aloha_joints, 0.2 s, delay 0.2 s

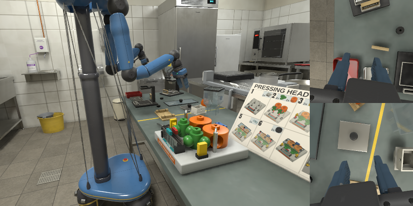R joints -5 0 114 0 -94 -18, 495 -180 967, 34 3 -94, 37 -92 10, 47. L joints 22 -11 138 0 -107 -30, 374 334 1032, 32 13 -94, -11 -98 -17, 42. Torso joints 781. Base. Camera -72 -1295 1208, 29 92 -28, 95 -31 -3
[0.385, -0.200, 2.411, 0.001, -1.863, -0.527, 0.45, -0.087, -0.007, 1.996, 0.001, -1.639, -0.315, 0.50, 0.781, 0.000, 0.000, 0.000]

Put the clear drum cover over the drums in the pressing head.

[0.383, -0.200, 2.412, 0.000, -1.863, -0.526, 0.45, -0.175, 0.029, 1.897, 0.003, -1.581, -0.252, 0.50, 0.781, 0.000, 0.000, 0.000]
